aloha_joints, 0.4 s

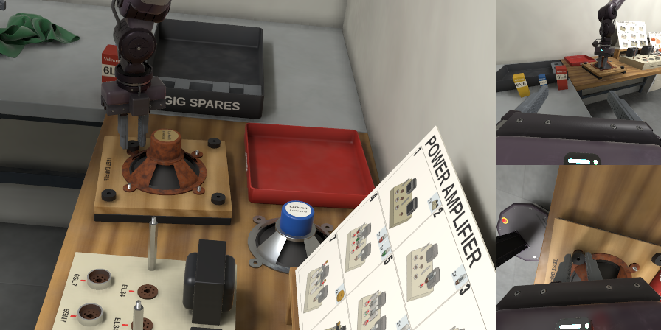R joints 74 23 -119 84 -53 -11 -96, 430 -114 60, 0 0 -100, 92 -39 0, 25. L joints 12 68 -62 66 8 73 -139, 408 350 162, 38 -91 -15, -93 -37 -8, 110. Torso joints 904. Base. Camera -425 -1094 840, 66 53 -53, 67 -73 10
[0.205, 1.180, -1.090, 1.160, 0.146, 1.269, -2.432, 1.00, 1.288, 0.407, -2.081, 1.462, -0.922, -0.200, -1.678, 0.22, 0.904, 0.000, 0.000, 0.000]

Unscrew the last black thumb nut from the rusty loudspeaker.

[0.204, 1.182, -1.090, 1.163, 0.146, 1.268, -2.431, 1.00, 1.336, 0.389, -2.143, 1.478, -0.893, -0.163, -2.146, 0.15, 0.903, 0.000, 0.000, 0.000]
